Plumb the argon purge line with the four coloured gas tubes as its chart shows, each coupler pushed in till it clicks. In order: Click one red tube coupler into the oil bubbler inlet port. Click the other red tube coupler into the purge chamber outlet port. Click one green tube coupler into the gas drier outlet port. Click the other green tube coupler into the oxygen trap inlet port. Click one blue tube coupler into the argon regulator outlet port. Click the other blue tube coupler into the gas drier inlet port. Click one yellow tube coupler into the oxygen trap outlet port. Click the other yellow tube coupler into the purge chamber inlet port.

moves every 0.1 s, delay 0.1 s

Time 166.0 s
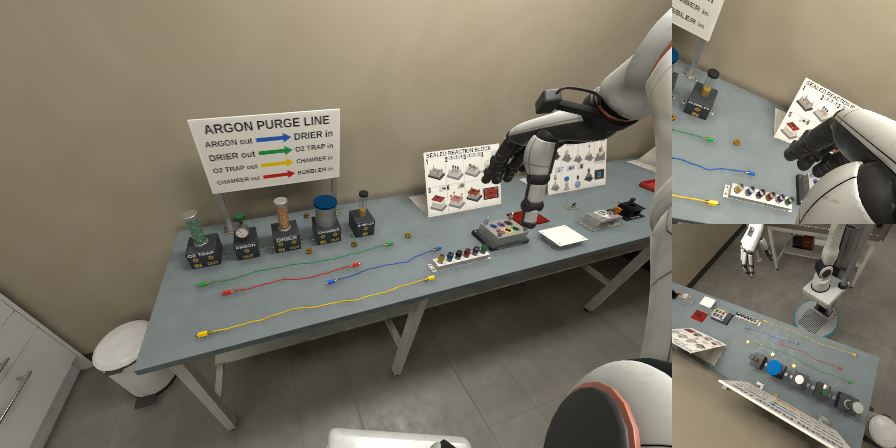C538 R590570364501600500505500600136t521485675i530648677m506649678r482650673l460647646e537536249

hold
Ri499500500m500497500
Ri497500500m500473498r500485502l500497502
Ri494500500m501438479r501441491l502469509
Ri493500499m502425446r502417458l509424494
Rm503449441r503434425l510416453
Rm502480460r502473437l506450436
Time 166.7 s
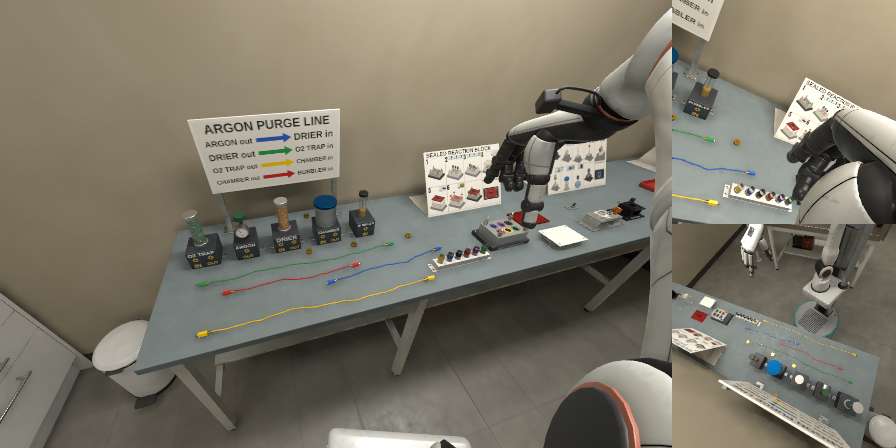C538 R590570364501600500505500600102t521484675i523645677m507571637r484570643l467583648e537536249

Rm501496486r501496470l501489454
R500500500m500499491l500502481
Rr500500497
Rl501500497 B504503505
Rl501501498 B513509518
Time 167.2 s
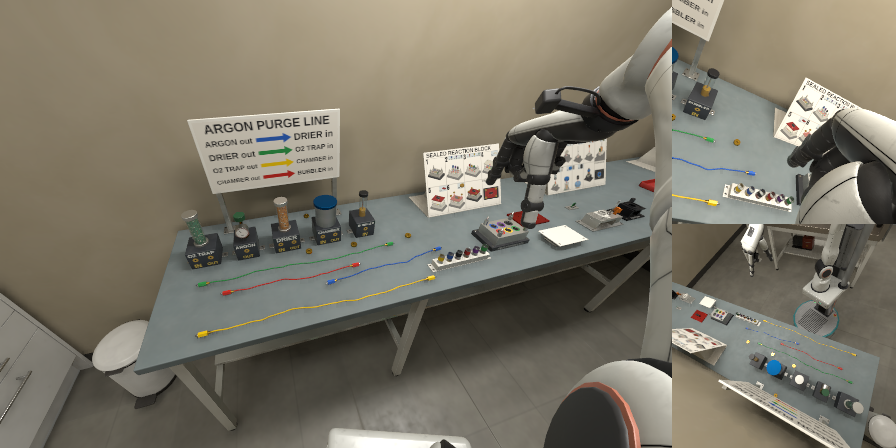C538 R590570364501600500505500600097t521484675i522643678m509562606r485557594l469555586e537536250

B525518535
B536527550
B543533560
B545535564
B545535565
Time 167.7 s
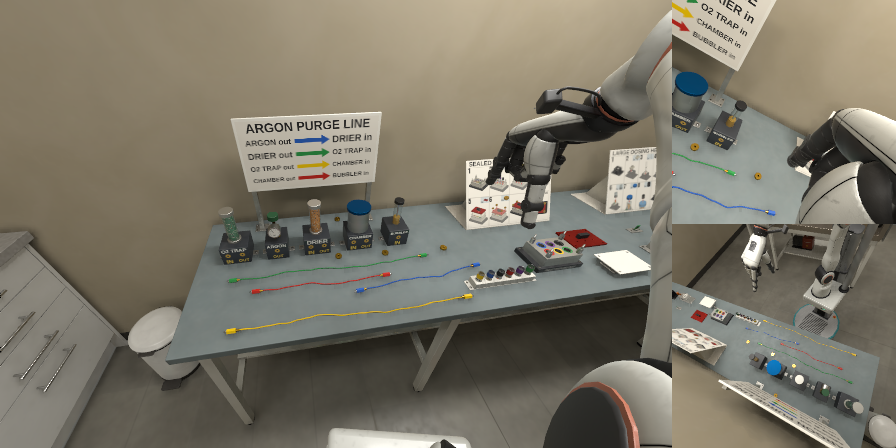C538 R590570364500600501505499600097t521484675i522643678m509562606r485557593l470556585e535536252

B540531558
B532524547
B521515531
B509507514
hold
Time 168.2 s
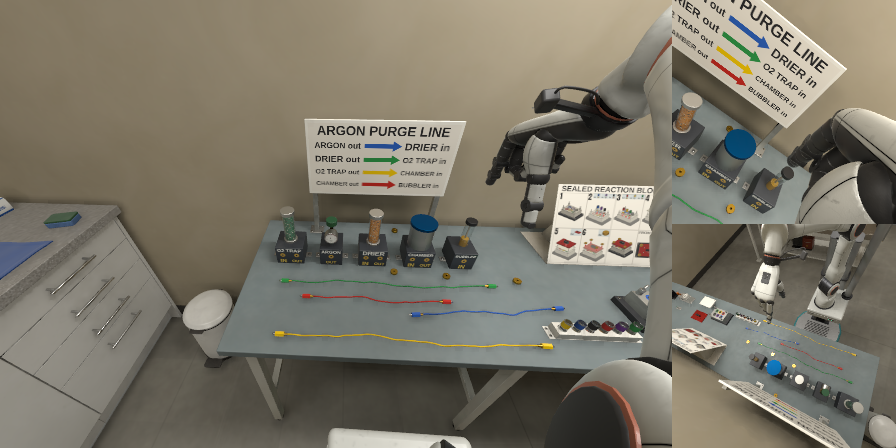C538 R590570364501600500505500600097t521484675i522643678m509562606r485557593l470556585e538536249

hold
hold
hold
hold
hold
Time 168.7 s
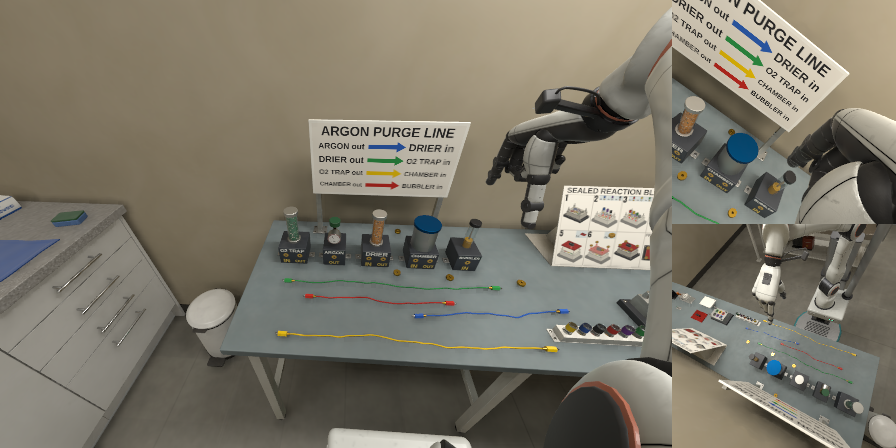C538 R590570364501600500505500600097t521484675i522643678m509562606r485557593l470556585e537536249

hold
R500503500e500504500
R500510500e500510500
R500517499e500517500
R500522499e499521499
R500527500e499522499
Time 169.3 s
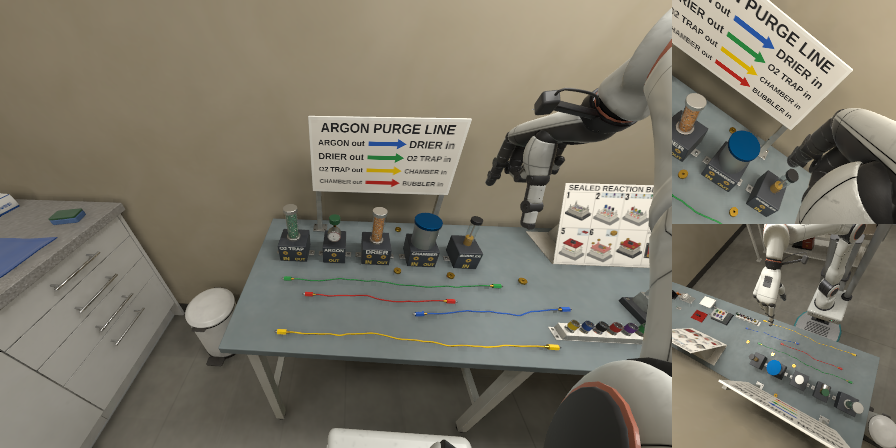C538 R590570364501600500505500600097t521484675i522643678m509562606r485557593l470556585e537536249

R500525500e500521499
R500521499e500521500
R500518499e500521500
R500521500e500521500
R500521500e500521500
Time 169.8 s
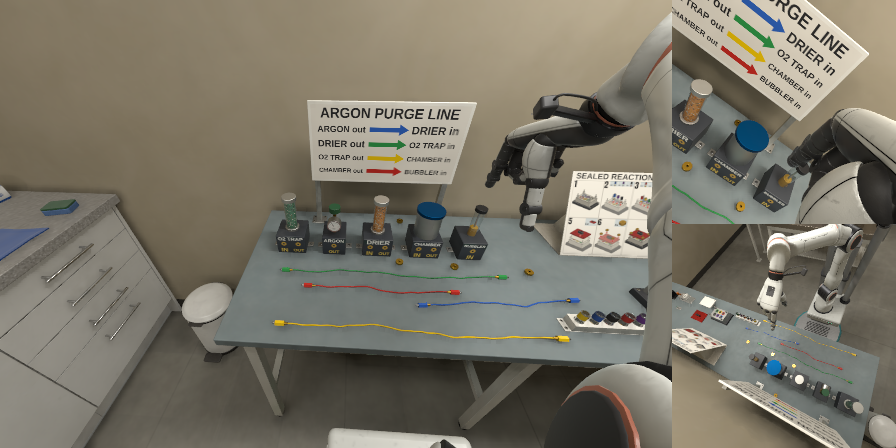C538 R590571364501600500505500600097t521484675i522643678m509562606r485557593l470556585e537537249

R500521500e500521500
R500519499e500521500
R500519499e500521500
R500518499e500521500
R500515500e501521501
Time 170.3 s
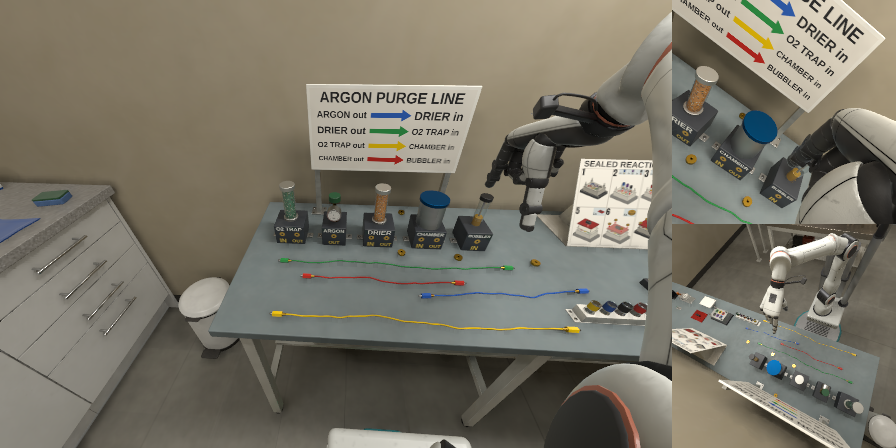C538 R590571364501600500505500600097t521484675i522643678m509562606r485557593l470556585e537537249

R500508500e501513501
hold
hold
hold
hold
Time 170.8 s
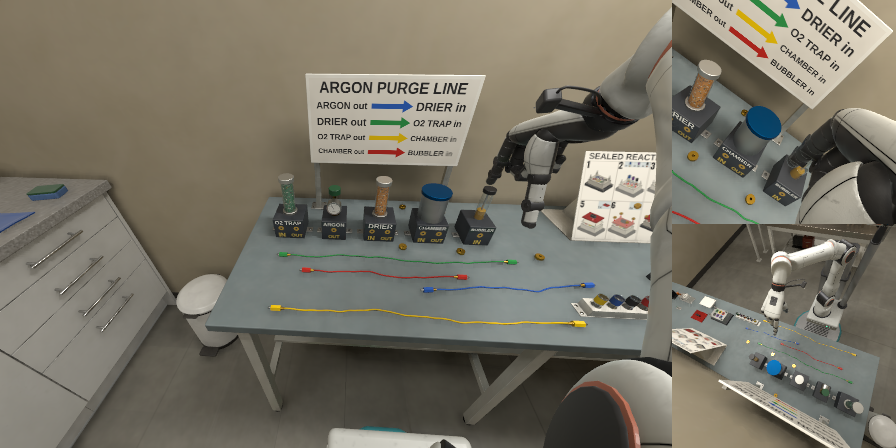C538 R590570364501600500505500600097t521484675i522643678m509562606r485557593l470556585e537536249

Ri500501500
R500502500500503500500t500506501i500496500
R500505501500506500500t500511501i500490500
R500507501500509501500t500514501i500488500
R500509502500512501500t500513500i500489500
R500512502500516501500t500513500i500488500
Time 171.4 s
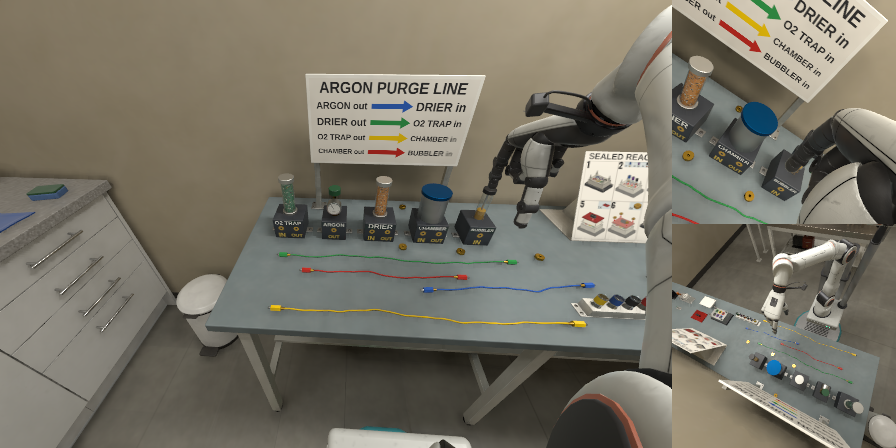C538 R590572364499600500515500599077t522498677i522631678m509562606r485557593l470556585e536536247

R500514503500518501500t500512500i500489500
R501514503501519501500t500512500i500489500
R501514503501519501500t500511500i500488493
R500514502501519501500t500509497i500488487
R500514503501519500500t500509492i502489480
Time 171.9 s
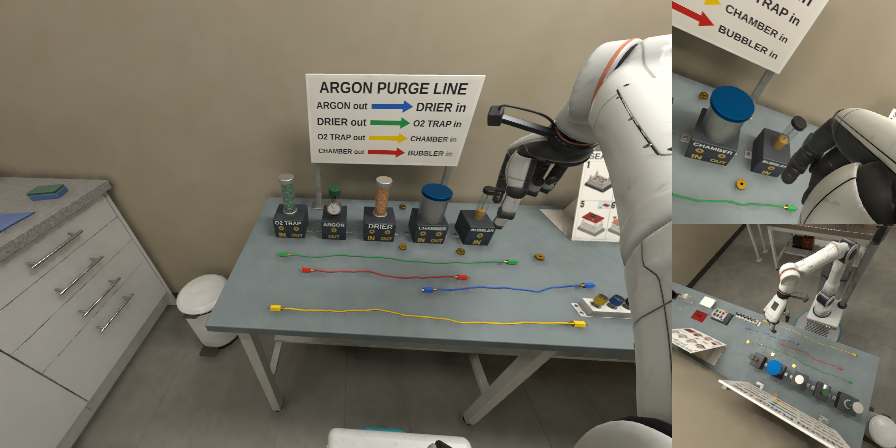C538 R590580366496600502551500586044t522519676i522607670m509562606r485557593l470556585e536537243

R500514503501518500500t501510484i502491486
R500515503500518500500i501497493
R501515502500519501500t500503491i500498499
R500515503501519501500t501505493
R500514503501519500500
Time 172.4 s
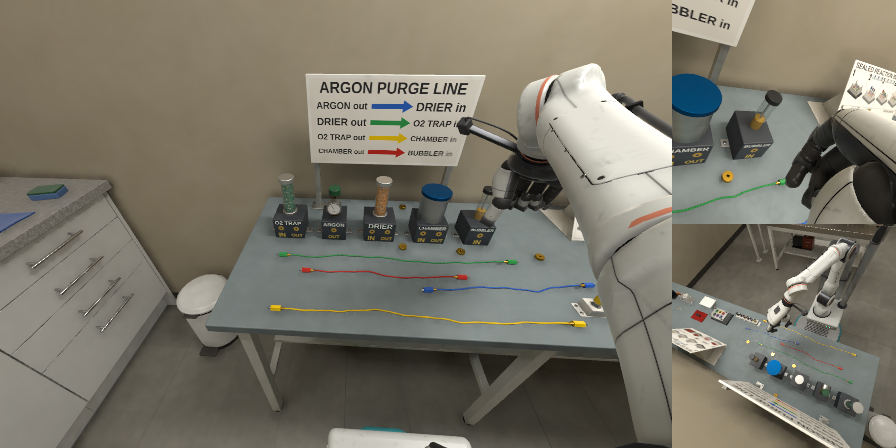C538 R590588368496600505576500566029t523530659i524599657m509562606r485557593l470556585e538537243

R500514503501518500500
R500514503501519501500t499499502i500498499m500500499
R500515503501519501500t500503501i501494498m500500497r500500498l500500497
R500515503501519500500t500502499i500501500m500501500r500500501l500499500
R500515502500518500500t500503498i500498499m500500499r500500499l500500499
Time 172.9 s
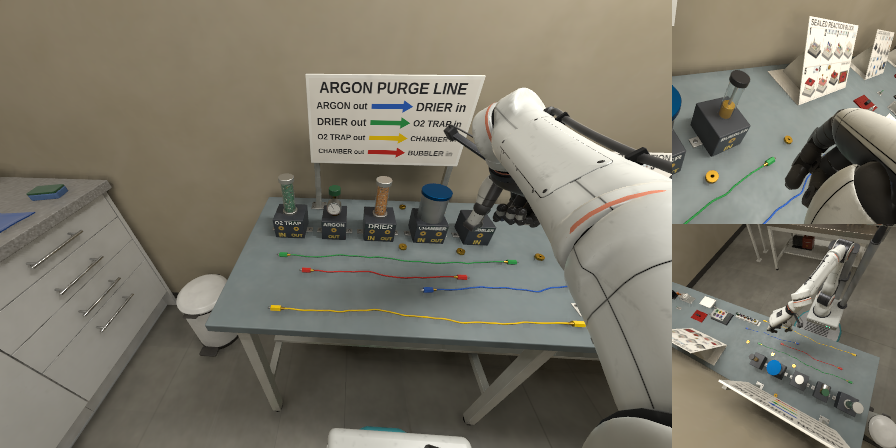C538 R590596370497599510595500531022t523535656i524596655m509562604r486557593l469555584e541536248

R500514502500518500500t500500499i499503501m500500502r500500501l501500501
R500514503501519500500m500500501
R500515503501519500500
R500515503501518500500
R500514503501518500500
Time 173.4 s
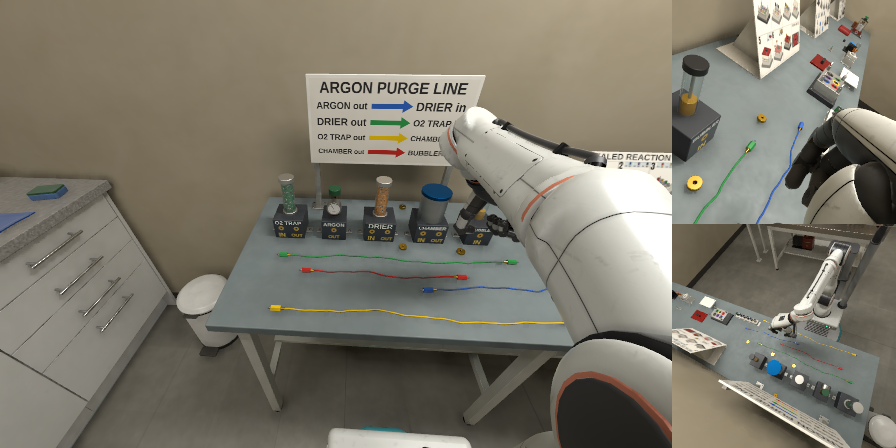C538 R591603372500599513600500500023t523535655i524598656m509562605r486557593l470555584e543536258

R499514503501519500500
R499515503501519500500
R500515503501518500500
R500515503501518500500
R500514503501518500500
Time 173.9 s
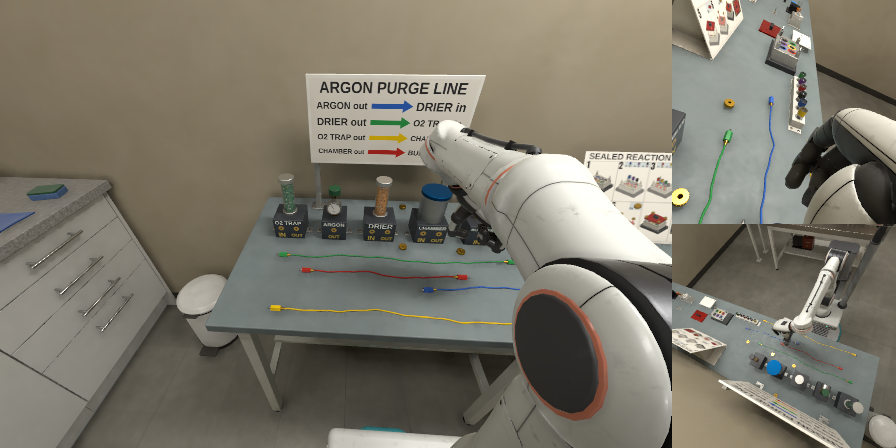C538 R591611374505599515594500465024t523535655i524598656m509562606r486557593l470555584e544537270

R499514503500519499500
R500514503500519499500
R500515504501518499500
R500515503501518499500
R499514503501519499500
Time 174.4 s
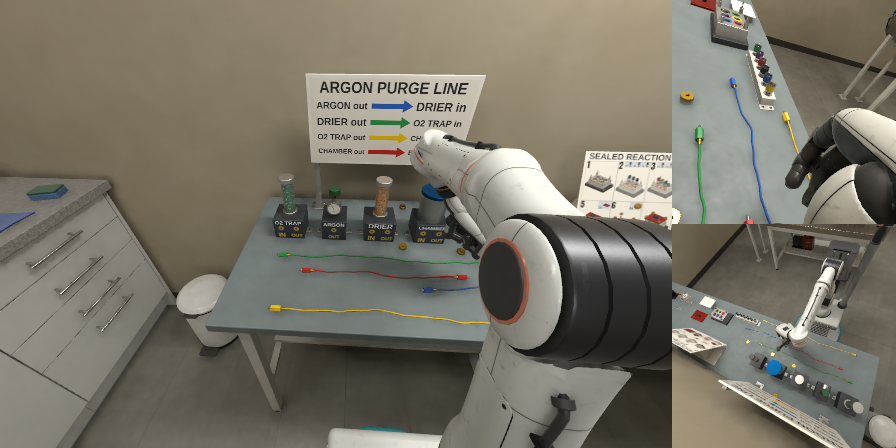C538 R591619376512598514576500435024t523535655i524598656m509562606r486557593l470555584e545540285

R500514503501519499500
R500514503501518499500
R500514503501518500500
R499514504501519499500
R500514504501519499500
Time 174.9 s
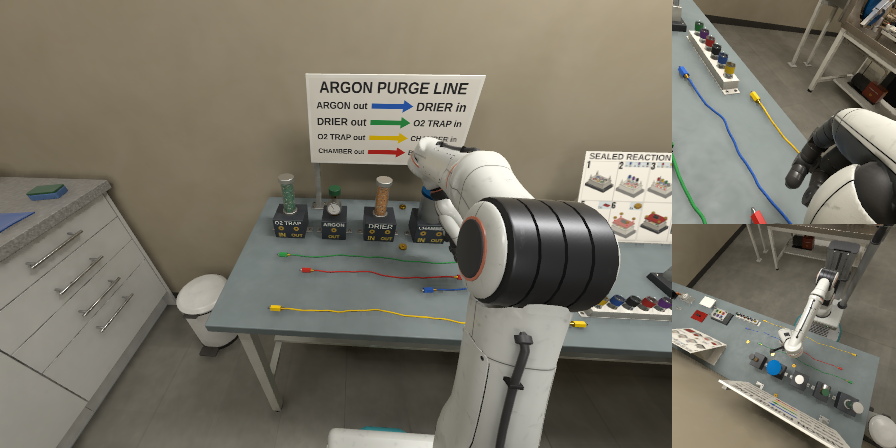C538 R591627378519598510548500412024t523535655i524598656m509562606r486557593l470555584e547546299

R499514503501518499500
R500514503500518499500
R500514503500517499500
R501513504501517499500
R500510503501515499500
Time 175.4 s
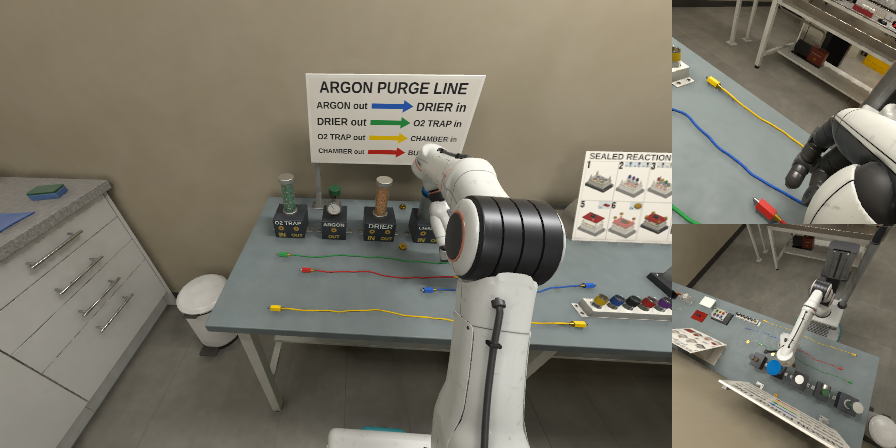C538 R591635379524597503515500401024t523535655i524598656m509562606r486557594l470555584e551554310

R500509502500512499500
R500507501500508500500
R500504500501506500500
hold
hold
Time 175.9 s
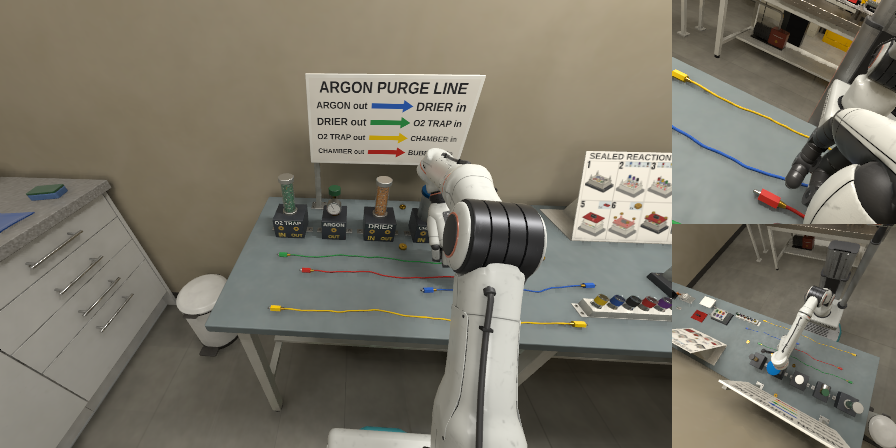C538 R591639380526597499496500400024t523535655i524598656m509562606r486557594l470555584e553558315

hold
hold
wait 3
R501503493500499500500t501506500i501495500
R503508487500498500500
R503512485500498500500i501495500
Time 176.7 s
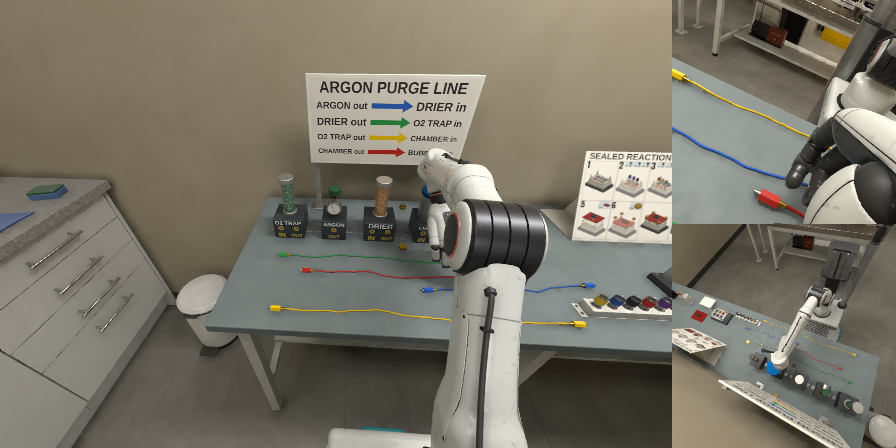C538 R591641378526597500498500400017t524540655i524595657m509562605r486557594l470555584e553556313

R503513487500498500500i500495500
R502513491i500495500
R501511494t500501500i500495500
R501510497t500503500i501495500
R500507498t500504500i501495500
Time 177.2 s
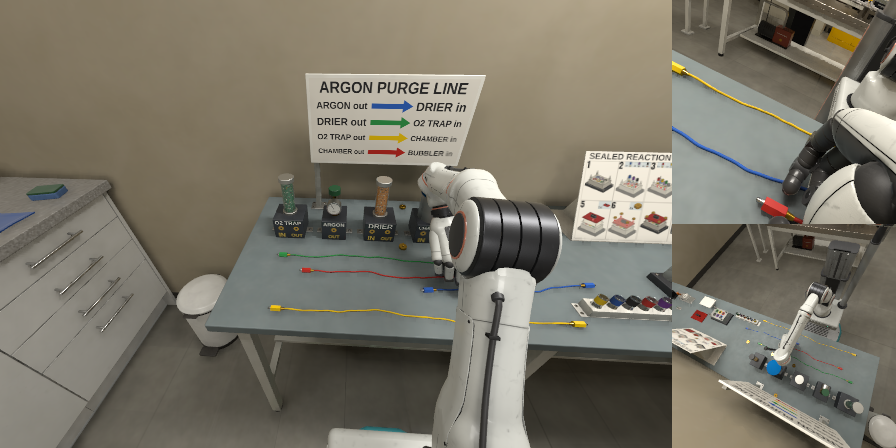C538 R592647374526597500500500400012t524542655i525589657m509562605r486557594l470555584e553555311

R500503499t500504500i501495500
Rt500503500i500495500
Rt500503500i500495500
Rt500504500i500494500
Rt500504500i501494500
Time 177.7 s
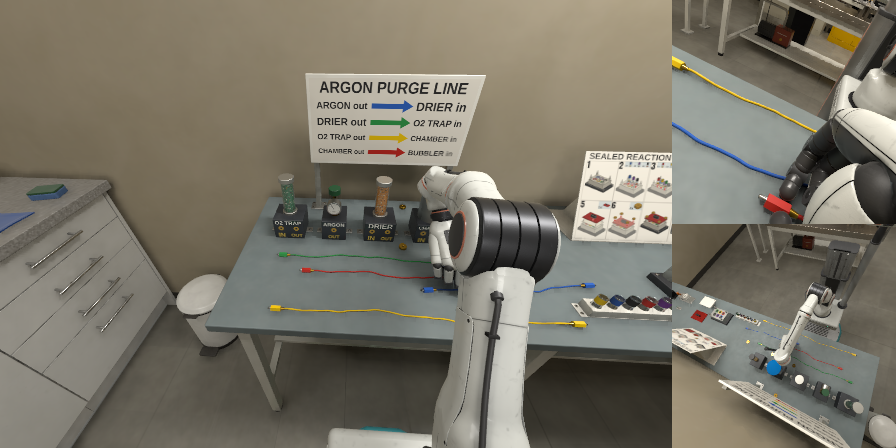C538 R592649374526597500500500400003t524547655i526581657m509562605r486557594l470555584e553555311

Rt500500499i500499499
Rt501503498i501496497m500500499r500500499l500500499
Rm500500497r500501498l500500498
Rt500505499i500496499m500500497r500501497l500501497
Rt500504499m500500497
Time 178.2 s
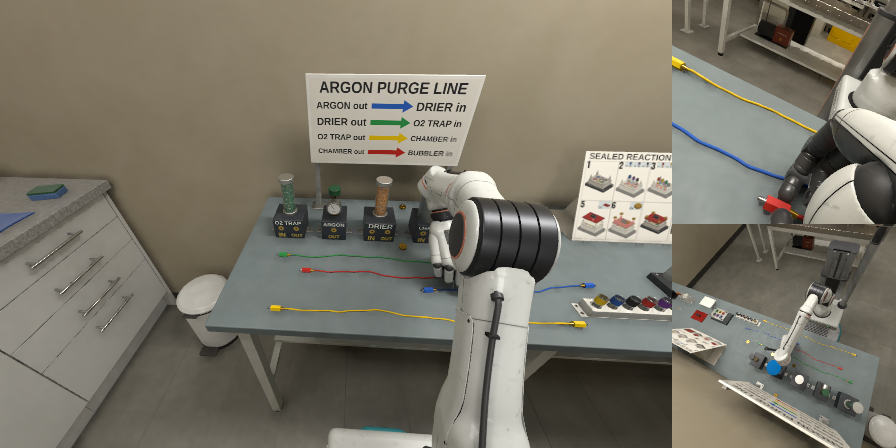C538 R592649374526597500500500400000t525549654i527578656m509562603r486557592l469556583e553555311

Ri500496499r500500498
Rt500505498i501495498m500500498r500500498l501500499
R500499499t500506498i501494498m500500498r500500498l501500498
R500496499500499500500t500507497i501494497m500500498r500501498
R501491500500498500500
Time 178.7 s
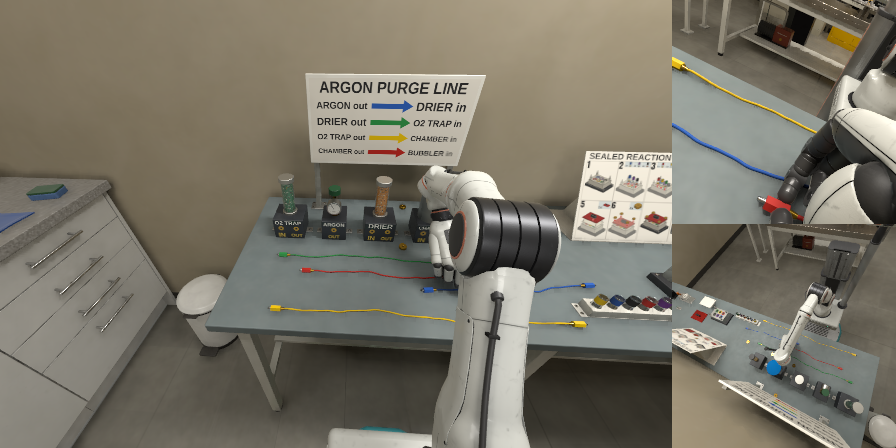C538 R592648374526597500500500400000t525550655i526577657m509562599r486558588l470556580e553555311

R502485500500495500500t501508496i502493496m500500498r500501498l500500499
R504483500500492500500
R506483500500488500500t501509496i501492496m500500498l500500499
R508485501500486500500
R509488501500484500500t501511495i502490495m500500499r500500499l501501499
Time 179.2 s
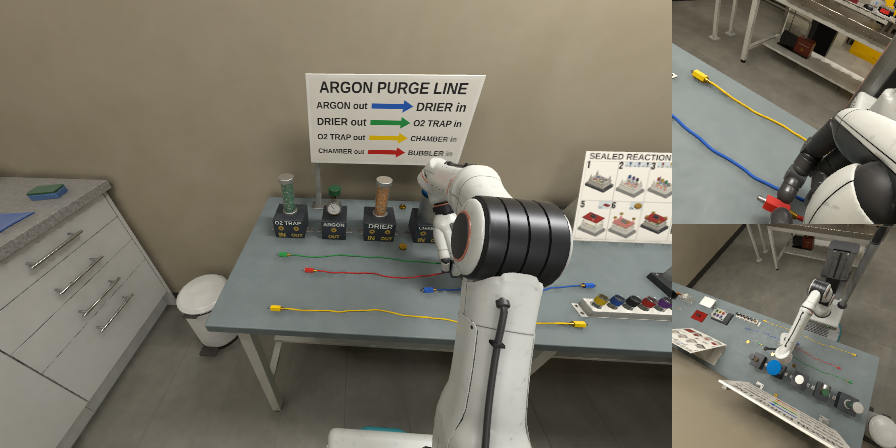C538 R595640375525597505520500402000t525550655i526577657m509562597r486559586l469557578e551551306

R510491502500483499500
R510492502500482499500t501512495i502489494m500500499r500501498l501501499
R511494502500482500500
R511495501500482500500t501513494i501488493m500501498l500500499
R511495501500482499500
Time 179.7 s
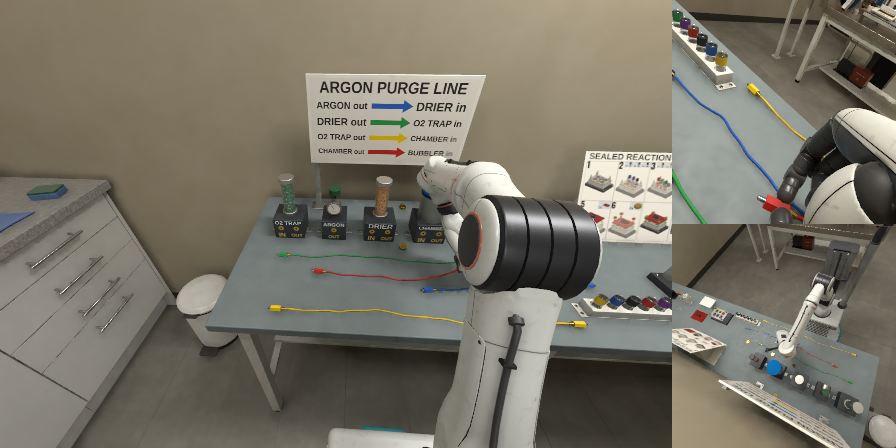C538 R600637377522597512549500413000t525550655i526577657m509562595r486559585l470558577e549546298

R510495501501482499500t502515493i503487492m500500498r499500498l500500499
R511496501501482500500
R512496501500483500500i502486492m500500499l501500499
R511497502500483499500t501516492i500485491r500501499l501500499
R511497502501482499500
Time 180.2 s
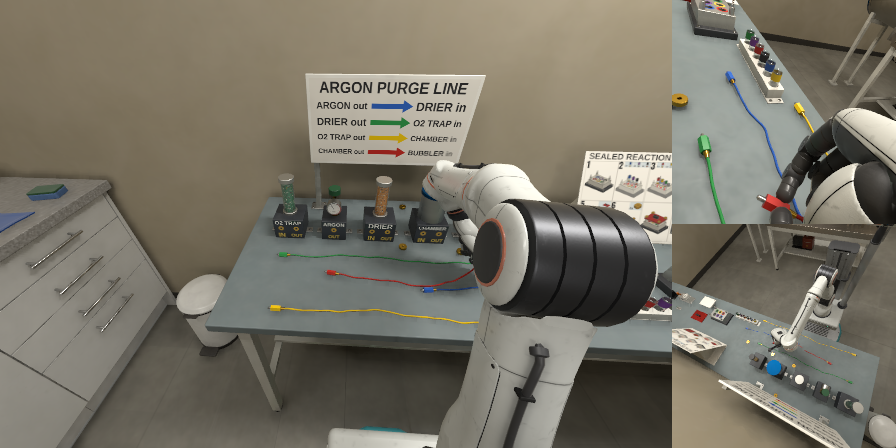C538 R606635379517597519575500434000t525550655i526577657m509563593r486559583l469558575e549542289

R512497502501482500500t502517491i503484490m500500499r500501498l500501499
R512497502501483500500
R512498502501482500500t502518491i501483490m500501498l500501499
R512498502501482499500t503519490i495484490
R513498502501482499500
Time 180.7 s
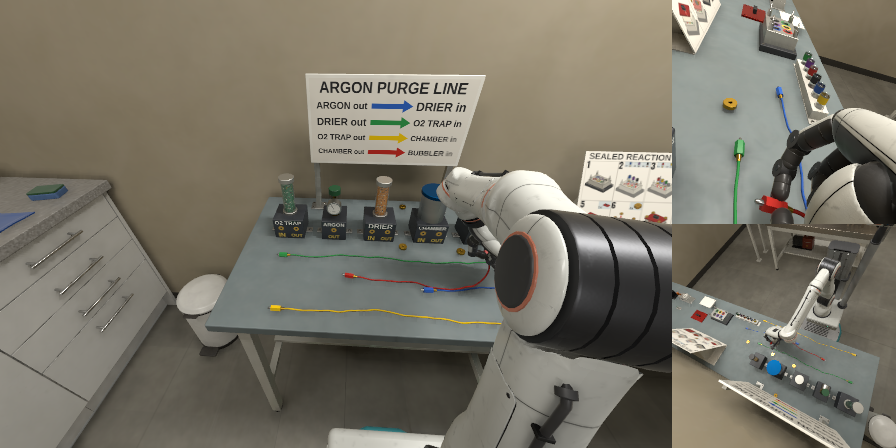C538 R612635381510597524593500463000t523551655i528577658m509564591r486560581l469559574e548539280

R513499502500483500500t505520489i502481488m500500499r500501499l501500499
R513500502500484500500
R511502502501486500500
R509502502501489499500
R507502501501492499500
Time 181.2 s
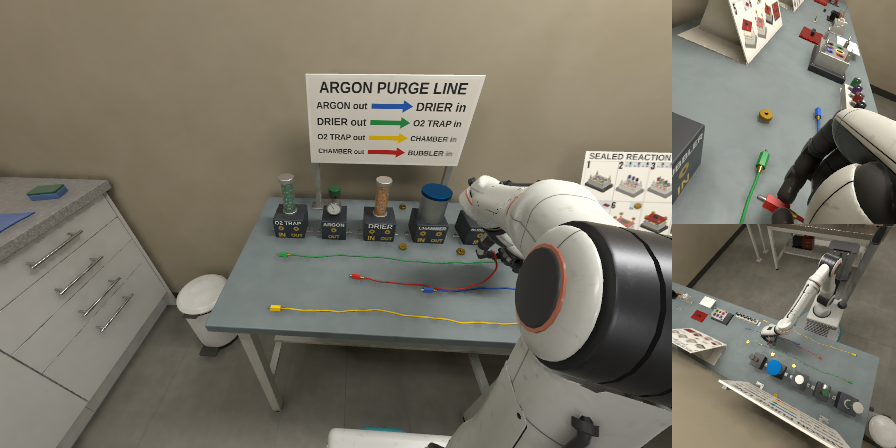C538 R617636383503597525600500491000t524551655i526577658m509564590r486561581l469559573e549538275

R506501501501494500500t505521489m500500499r499501498l500500499
hold
Rt505519490i504482489
Rt504517491i503484490m500501499
Rt504513493i502488493m500501498r500501499l500501499
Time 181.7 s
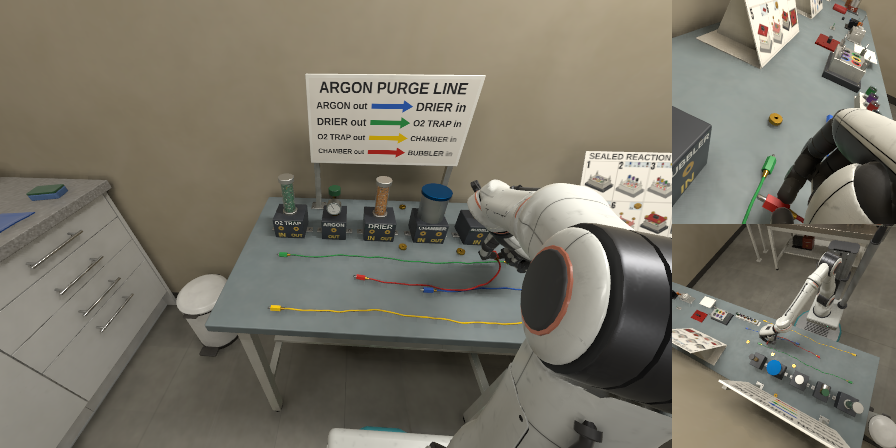C538 R619636384501597526600500496000t525551655i529577658m509564589r485561579l468559572e549538274

Rt503510495i499491494
Ri497490494l501500500
R500500503t503511495i501490495m500500501
R500502511500501500500i501491495
R500503520499503500500
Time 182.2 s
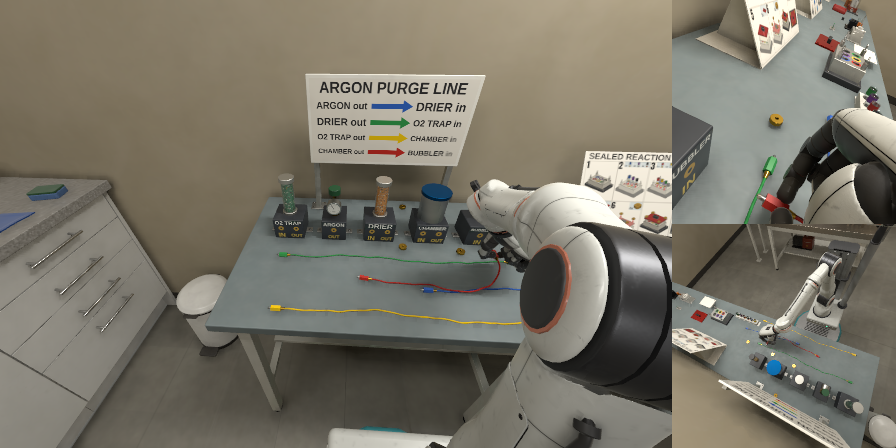C538 R619637387502597525600500495000t525550655i526577658m509565589r485562579l468560572e550538276

R500505527499504500500i501490494r500499500
R499505529500503500500t504514493i502488493
R500504525500502500500t504516492i503486492
R500501520t504518491i503485491
R500500515t504520490i504483490
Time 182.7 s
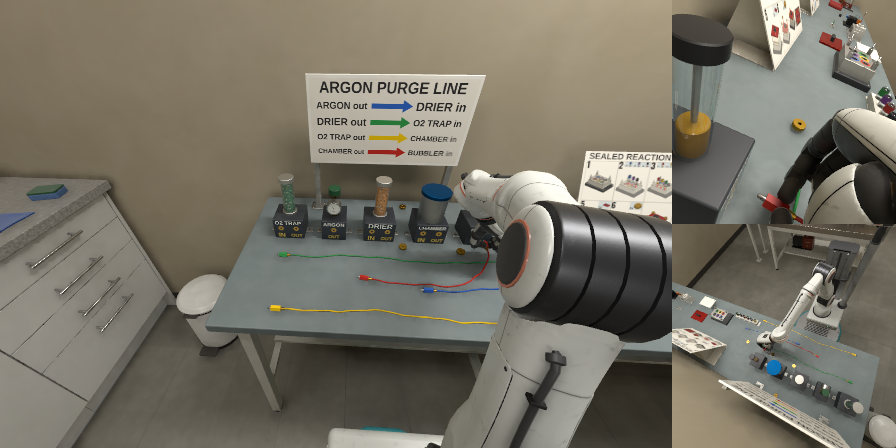C538 R619639399502597524600500491000t525550655i526577657m509565589r486561579l469560572e553543290

R500500510t504521488i504481488
R501500507t504520489i504482489
R501499505t504516492i503486492m500500499r500501499
R500497505t503511495i502491495l500501499
R500498505
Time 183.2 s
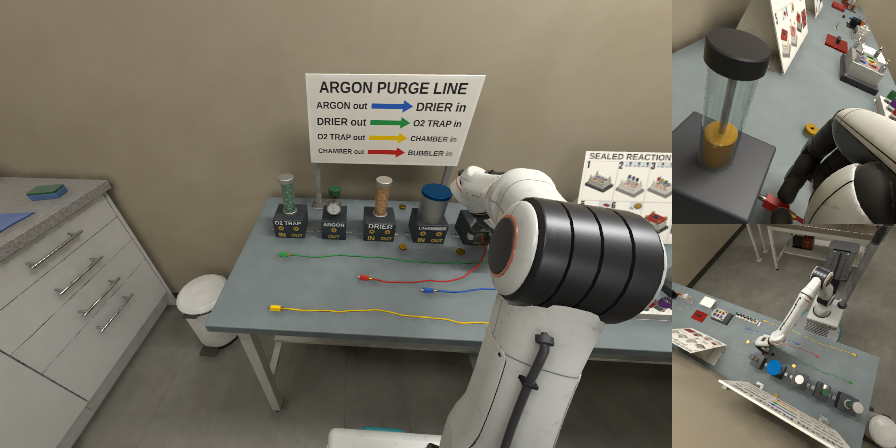C538 R619639404502597524600500491000t525550655i527577657m509565588r486562578l468560571e554544293

R500498506i501490494l501500500
R500498507t504514493i502488493m500500501r500500501l501499501
R500498508t504516492i503486492
R500499509t504518491i503485491
R500499510500500499500t505519490i504483489
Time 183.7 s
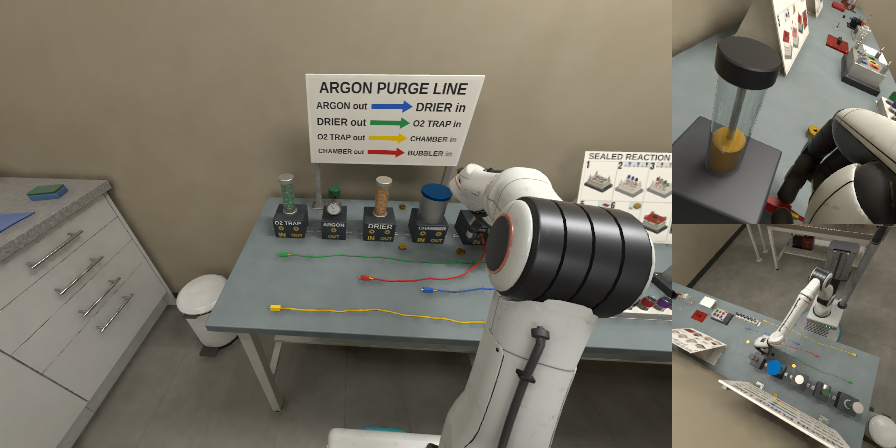C538 R619638406502597524600500490000t524551655i526578657m509565589r486562579l468560572e555545296

R500499509t506521489i504481488
R499499507t504520489i505480487
Rt504520490i504480487
hold
hold
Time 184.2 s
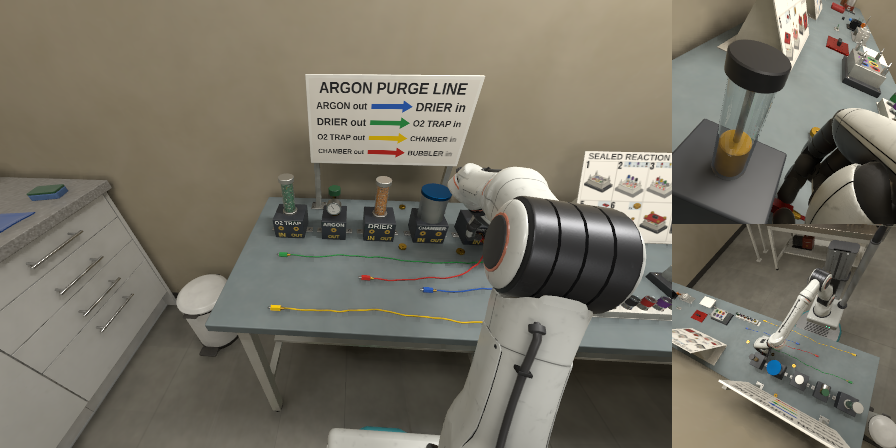C538 R620639407503597524599499490000t522551654i527578658m509565589r486562579l468560572e555546297

R499499503500500500500t503511495i502488494
R498499500t501501500i500499500
R498499500t500499500i499501500
R498499499t500498500i499502500
R498498494t500497500i499502499
